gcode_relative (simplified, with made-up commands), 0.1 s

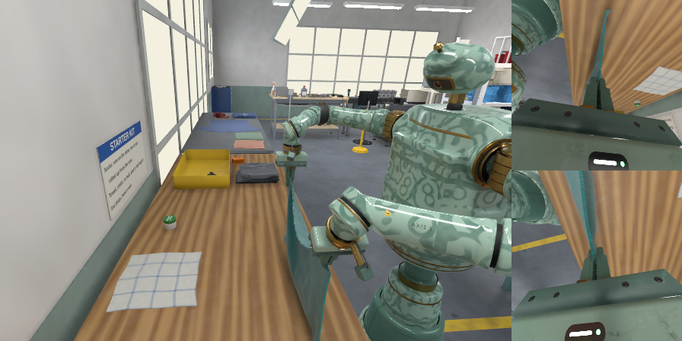R 451 -211 1095, 1 1 -100, 100 0 1, 3. L 444 227 1088, -1 -47 -88, 100 0 -1, 4. Base. Camera 665 749 1518, -8 -93 -36, -100 8 2

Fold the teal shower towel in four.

T1 G91 G1 X0.0 Y0.0 Z0.0 A0.0 B0.0 C0.0 S0.2
T2 G91 G1 X0.0 Y0.0 Z0.0 A0.0 B0.0 C0.0 S1.8
